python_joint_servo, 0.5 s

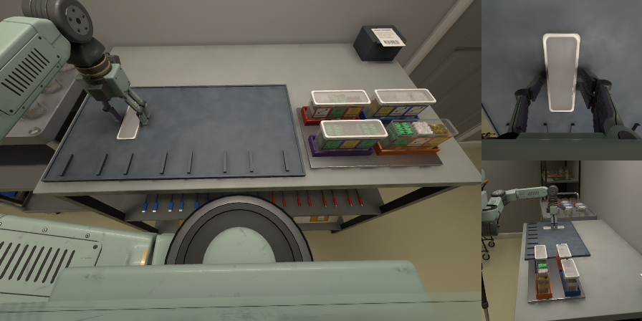R joints -91 103 81 101 75 96 -12, 611 309 25, 0 0 -100, 0 -100 0, 68. Torso joints 570. Base. Head -1 60. Camera 223 -1 433, 50 -1 -87, -2 -100 0
arm.servo_j([-1.589, 1.802, 1.420, 1.767, 1.314, 1.670, -0.210])
arm.gripper.move(0.068)
torso.move(0.570)
base.move(0.000, 0.000, 0.000)
head.move(-0.019, 1.046)

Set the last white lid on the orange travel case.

arm.gripper.move(0.049)
